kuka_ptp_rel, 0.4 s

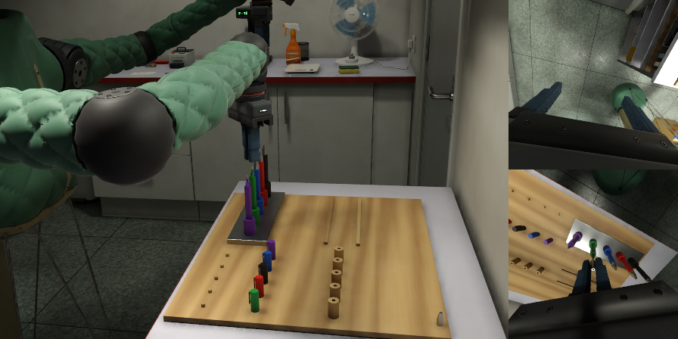R joints 94 30 -88 118 -85 92 -131, 620 24 182, 0 0 -100, -63 78 0, 10. L joints -13 85 40 108 94 -117 17, 538 692 319, 0 0 -100, 0 -100 0, 110. Torso joints 604. Base. Camera 842 -1095 555, -18 92 -34, 98 18 -4

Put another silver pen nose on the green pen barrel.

R: PTP_REL {A1 -0.32, A2 0.01, A3 -0.21, A4 0.05, A5 -0.43, A6 -0.21, A7 0.01}
R: GRIP(0.2)
L: PTP_REL {A1 0.04, A2 -0.04, A3 0.05, A4 0.06, A5 -0.01, A6 -0.07, A7 0.04}
